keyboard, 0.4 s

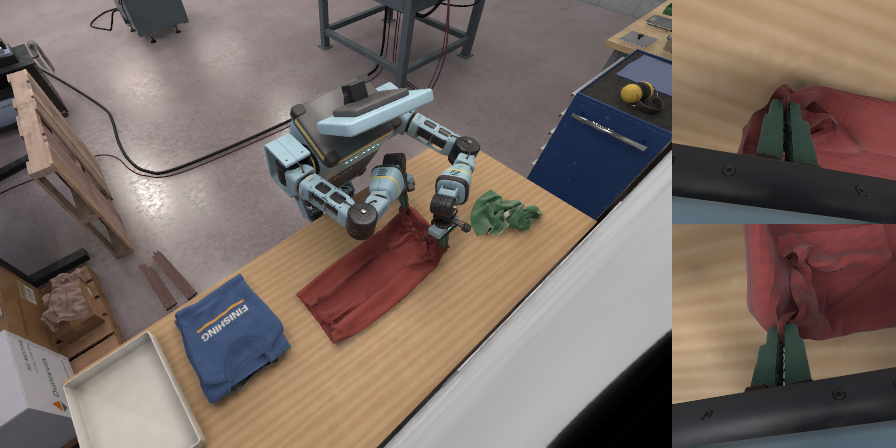R 252 1081 910, 28 94 -21, -75 8 -65, 4. L 379 1096 726, 21 97 -9, -75 10 -65, 4. Base. Camera 1207, -2 80 60, 100 3 0

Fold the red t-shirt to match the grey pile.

R> a27 r45 s20 q1 l4 x1 L> a23 r40 s18 k1 l4 x2
